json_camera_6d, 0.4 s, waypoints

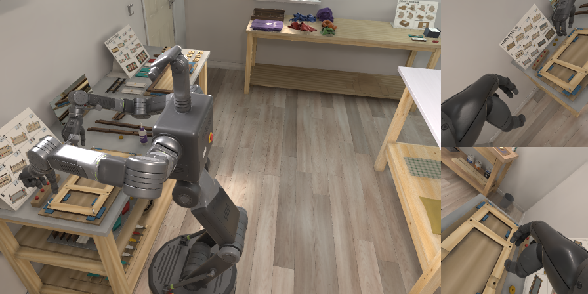R -639 0 1486, -2 79 61, -17 60 -78, 38, tips 15 21 124, 23 73 125, 6 73 125, -10 40 66, -21 40 59. L -556 129 1053, -1 78 62, 88 30 -37, 46, tips 15 -16 124, 24 -77 125, 6 -77 125, -10 -40 66, -22 -39 60. Base. Camera 1119, 1 -79 -62
{"right": {"position": [-0.639, 0.000, 1.486], "rotation": [0.985, 0.120, -0.121, -0.169, 0.598, -0.783], "gripper": 0.038, "thumb": [0.015, 0.021, 0.124], "index": [0.023, 0.073, 0.125], "middle": [0.006, 0.073, 0.125], "ring": [-0.010, 0.040, 0.066], "little": [-0.021, 0.040, 0.059]}, "left": {"position": [-0.556, 0.129, 1.053], "rotation": [0.481, -0.541, 0.690, 0.877, 0.305, -0.372], "gripper": 0.046, "thumb": [0.015, -0.016, 0.124], "index": [0.024, -0.077, 0.125], "middle": [0.006, -0.077, 0.125], "ring": [-0.010, -0.040, 0.066], "little": [-0.022, -0.039, 0.060]}, "base": [0.000, 0.000, 0.000]}

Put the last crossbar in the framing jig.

{"right": {"position": [-0.657, -0.119, 1.499], "rotation": [0.985, 0.118, -0.122, -0.169, 0.601, -0.781], "gripper": 0.037, "thumb": [0.015, 0.020, 0.124], "index": [0.023, 0.072, 0.125], "middle": [0.006, 0.073, 0.125], "ring": [-0.010, 0.040, 0.065], "little": [-0.021, 0.039, 0.059]}, "left": {"position": [-0.556, 0.129, 1.053], "rotation": [0.481, -0.540, 0.691, 0.877, 0.305, -0.372], "gripper": 0.046, "thumb": [0.015, -0.016, 0.124], "index": [0.024, -0.076, 0.125], "middle": [0.006, -0.077, 0.125], "ring": [-0.010, -0.040, 0.066], "little": [-0.021, -0.039, 0.059]}, "base": [0.000, 0.000, 0.000]}
